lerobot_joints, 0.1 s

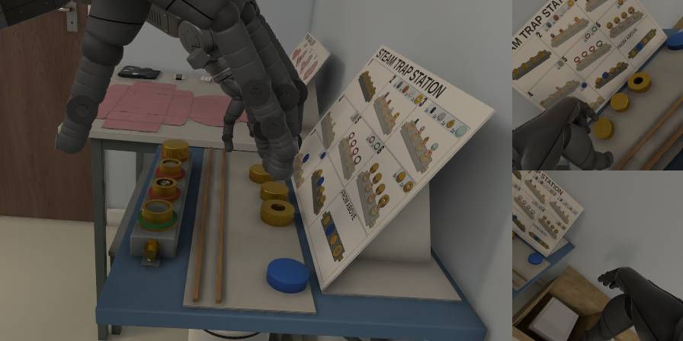R joints 108 61 -57 99 -100 104 -146, 473 -339 283, 0 0 -100, 100 0 0, 96, tips 15 -12 123, 21 106 124, 4 106 125, -13 107 122, -28 104 102. L joints 122 41 -122 91 89 -44 36, 599 197 65, 0 0 -100, -96 30 0, 39, tips 15 -9 125, 15 -83 126, 7 -44 74, -10 -41 64, -22 -40 59. Torso joints 242. Base. Camera 478 -603 386, 15 90 -41, 99 -12 11
{"right_j1.pos": 108.2, "right_j2.pos": 60.5, "right_j3.pos": -56.7, "right_j4.pos": 98.7, "right_j5.pos": -99.7, "right_j6.pos": 103.8, "right_j7.pos": -146.4, "right_grip.pos": 100, "right_thumb_x.pos": 15.0, "right_thumb_y.pos": -12.0, "right_thumb_z.pos": 123.1, "right_index_x.pos": 21.1, "right_index_y.pos": 105.7, "right_index_z.pos": 124.2, "right_middle_x.pos": 4.0, "right_middle_y.pos": 106.3, "right_middle_z.pos": 125.3, "right_ring_x.pos": -12.5, "right_ring_y.pos": 106.7, "right_ring_z.pos": 121.6, "right_little_x.pos": -28.1, "right_little_y.pos": 104.4, "right_little_z.pos": 102.2, "left_j1.pos": 121.7, "left_j2.pos": 41.3, "left_j3.pos": -122.3, "left_j4.pos": 91.2, "left_j5.pos": 89.2, "left_j6.pos": -44.1, "left_j7.pos": 35.5, "left_grip.pos": 41, "left_thumb_x.pos": 15.5, "left_thumb_y.pos": -9.3, "left_thumb_z.pos": 124.7, "left_index_x.pos": 15.0, "left_index_y.pos": -83.5, "left_index_z.pos": 125.7, "left_middle_x.pos": 6.6, "left_middle_y.pos": -43.7, "left_middle_z.pos": 73.8, "left_ring_x.pos": -9.7, "left_ring_y.pos": -40.9, "left_ring_z.pos": 64.3, "left_little_x.pos": -21.5, "left_little_y.pos": -39.5, "left_little_z.pos": 58.8, "t1.pos": 242.2, "forward.pos": 0.0, "left.pos": 0.0, "turn_left.pos": 0.0}

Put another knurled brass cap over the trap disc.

{"right_j1.pos": 108.3, "right_j2.pos": 60.6, "right_j3.pos": -56.7, "right_j4.pos": 98.7, "right_j5.pos": -99.6, "right_j6.pos": 103.8, "right_j7.pos": -146.4, "right_grip.pos": 100, "right_thumb_x.pos": 14.9, "right_thumb_y.pos": -12.0, "right_thumb_z.pos": 123.1, "right_index_x.pos": 21.1, "right_index_y.pos": 105.6, "right_index_z.pos": 124.3, "right_middle_x.pos": 3.9, "right_middle_y.pos": 106.3, "right_middle_z.pos": 125.3, "right_ring_x.pos": -12.6, "right_ring_y.pos": 106.7, "right_ring_z.pos": 121.6, "right_little_x.pos": -28.2, "right_little_y.pos": 104.3, "right_little_z.pos": 102.2, "left_j1.pos": 120.3, "left_j2.pos": 35.9, "left_j3.pos": -124.8, "left_j4.pos": 85.5, "left_j5.pos": 85.9, "left_j6.pos": -43.9, "left_j7.pos": 45.3, "left_grip.pos": 41, "left_thumb_x.pos": 16.0, "left_thumb_y.pos": -9.2, "left_thumb_z.pos": 124.7, "left_index_x.pos": 15.8, "left_index_y.pos": -83.1, "left_index_z.pos": 125.7, "left_middle_x.pos": 6.6, "left_middle_y.pos": -44.0, "left_middle_z.pos": 73.6, "left_ring_x.pos": -9.8, "left_ring_y.pos": -41.1, "left_ring_z.pos": 65.3, "left_little_x.pos": -21.3, "left_little_y.pos": -39.6, "left_little_z.pos": 58.9, "t1.pos": 241.9, "forward.pos": 0.0, "left.pos": 0.0, "turn_left.pos": 0.0}
